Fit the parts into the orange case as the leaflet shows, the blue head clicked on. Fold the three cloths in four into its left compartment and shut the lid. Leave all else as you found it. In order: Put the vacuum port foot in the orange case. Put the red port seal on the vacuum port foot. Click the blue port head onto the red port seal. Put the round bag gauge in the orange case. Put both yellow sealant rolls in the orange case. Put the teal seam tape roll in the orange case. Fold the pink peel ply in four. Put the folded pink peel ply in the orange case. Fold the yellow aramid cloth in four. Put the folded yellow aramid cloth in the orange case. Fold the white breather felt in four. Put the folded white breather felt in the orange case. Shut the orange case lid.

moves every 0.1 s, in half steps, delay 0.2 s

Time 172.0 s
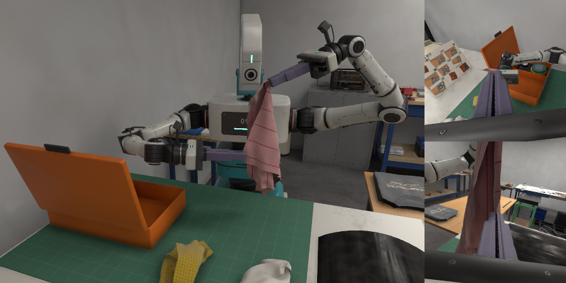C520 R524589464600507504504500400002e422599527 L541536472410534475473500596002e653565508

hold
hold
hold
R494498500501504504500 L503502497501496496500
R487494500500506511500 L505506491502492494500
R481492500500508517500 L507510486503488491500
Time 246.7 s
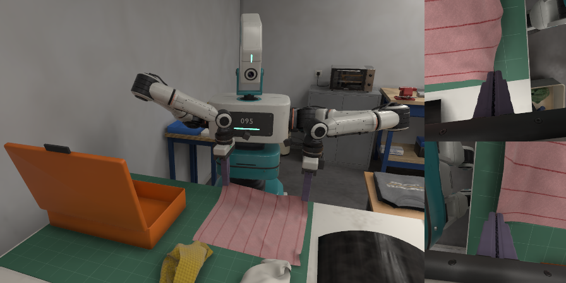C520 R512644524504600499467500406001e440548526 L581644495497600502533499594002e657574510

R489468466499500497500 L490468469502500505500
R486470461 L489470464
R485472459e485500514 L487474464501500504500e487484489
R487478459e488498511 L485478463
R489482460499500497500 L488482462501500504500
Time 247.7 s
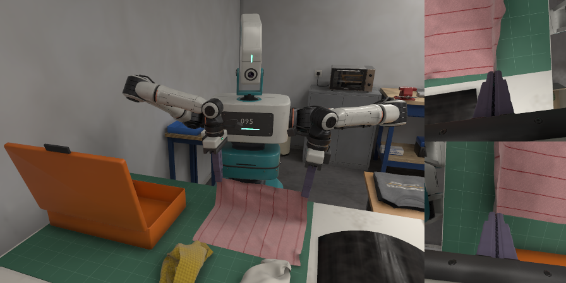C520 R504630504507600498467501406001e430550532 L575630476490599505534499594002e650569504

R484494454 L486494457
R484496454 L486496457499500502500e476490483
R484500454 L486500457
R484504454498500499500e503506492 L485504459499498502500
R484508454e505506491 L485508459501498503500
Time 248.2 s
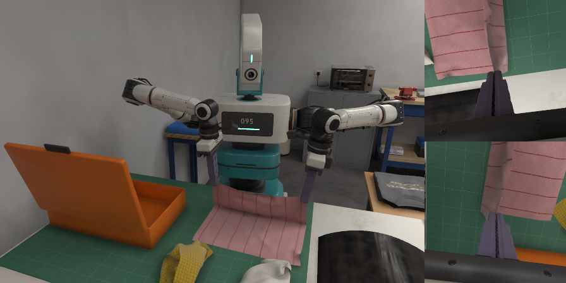C520 R500628491508600498467501406001e430553531 L571629464488599505534499594002e644567499

R486512457 L487512457501500504500
R486516457500500500500 L487516457
R486518457 L485518459499500502500
R485520459 L486518461499500502500
R486520461 L487520464
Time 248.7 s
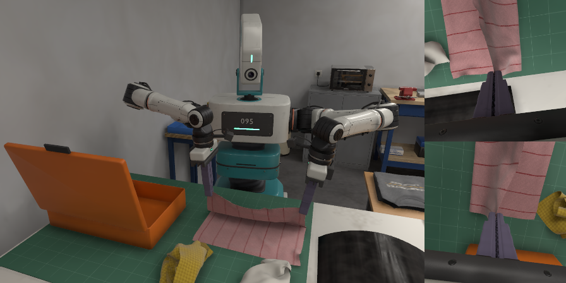C520 R496631479508600498467501406001e431556527 L567632452485599506533499594002e637568494

R489522464 L489522466
R489526466 L490528469
R488532468 L490532469
R490536469 L489536471
R490538473 L490538473
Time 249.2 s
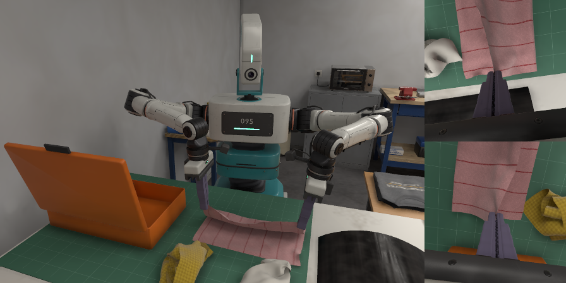C520 R492638469508600498467501406001e433561523 L563638443485599506533499594002e630571489

R492532480 L494532481
R496522486 L496522488
R500510494 L498510493
R499502497
hold
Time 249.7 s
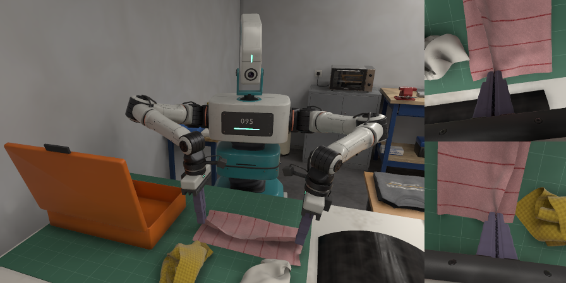C520 R490646463508600498467501406001e435566520 L561646437485599506533499594002e625576486

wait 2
R499506497e503498499 L498506495
R498512493e503500499 L495512490
R496520488e504508495 L493520485
R495524485 L490524480499500502500
R495526485 L491524478
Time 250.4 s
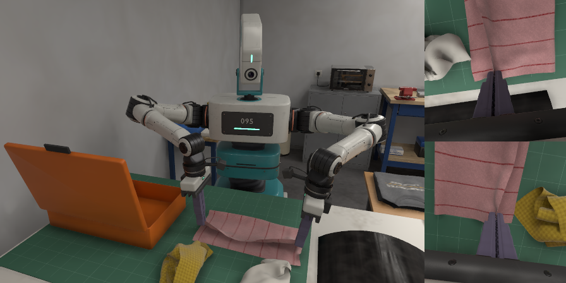C520 R490647462508600497467500406001e435566519 L561648436484599506533499594002e624577485

R493524485 L491522478
R494518487498500499500 L491518482
R496514492 L495514490
L498506495
hold
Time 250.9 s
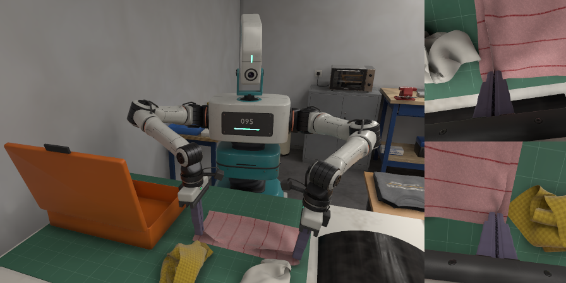C520 R488654458508600497467500406001e436570517 L558654430484598506533500594002e619580483

R500500500
hold
hold
R500500500500500500530 L500500500502500501530
Le497492501
hold
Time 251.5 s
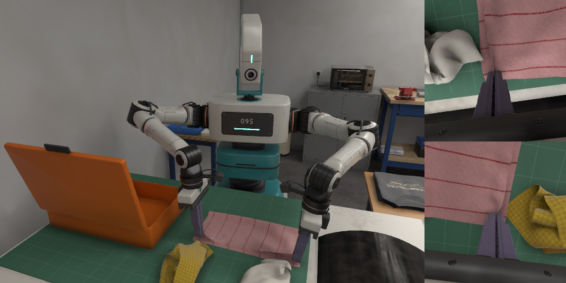C520 R488655458509600497467500406001e436571517 L558655430484598506533500594002e618581482

hold
hold
hold
hold
hold
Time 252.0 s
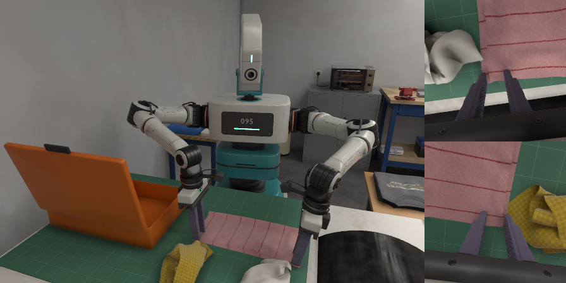C520 R488655458509600497467500406031e436571517 L558655430483598506533500594032e618580482

R499480497 L501480496
R496458494500502500503 L501456492
R496436494 L501436492497500501500
R496424499499500497522 L501426496497496501506
R498420506497500490500 L503428503499488502500
R502422513495500483519 L505432510501478503511
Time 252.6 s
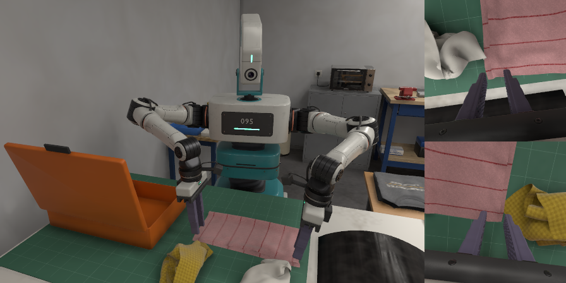C520 R487646457509600497466500406035e436567518 L558646429483598506533500594032e617577483

R503424522494500481500e462478542 L507436522501474504500
R504424531493500478519e460476547 L513440530501476504515
R506424542493500478500e454488552 L518446540502476505500
R506428549494500481508e456494552 L519452547502476505500
R504446542496500486500 L517464542502480505500
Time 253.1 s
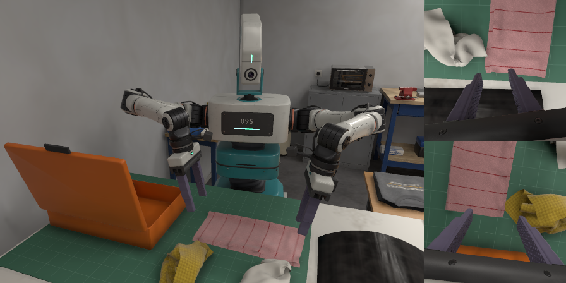C520 R487625462523597491466500406092e427561528 L560628433479598502515501599048e624568487

R504464531498500489500 L513478530501488503500
R503482516 L505490515502494501500
L501498504502498501503
hold
R500502500
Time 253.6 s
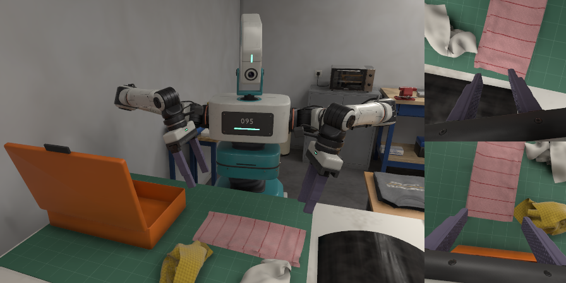C520 R489611471535593487466500406100e419560539 L564619442476597499499501600048e634565493

hold
hold
hold
hold
R500498500500502500500 L500500500501492498500
R499498502502504501496 L500500500501484496497
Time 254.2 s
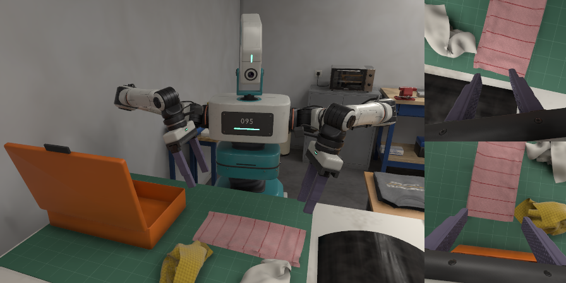C520 R489611471535593487466500406100e419560538 L564619442475597500499500600051e635565493

R496496505501508503500 L499504502501478496500
R493496508501510504494 L499508502502472494500
R490496511501510504500 L499512502504470495500
R485494512503512503497 L497514501504470495497
R482496515503512503500 L497518501502470494500e492488499
